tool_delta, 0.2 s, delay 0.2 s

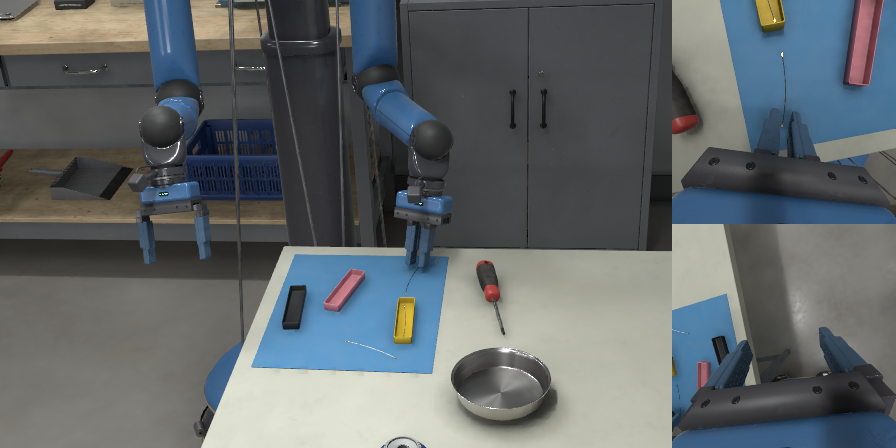R -355 894 1546, 3 90 -43, -97 13 19, 94. L 68 998 1643, -18 93 -32, -87 0 49, 16. Base. Camera 1019, -4 48 87, 100 8 0

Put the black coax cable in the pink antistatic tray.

R500500500 L497500506500500500500 B500500500
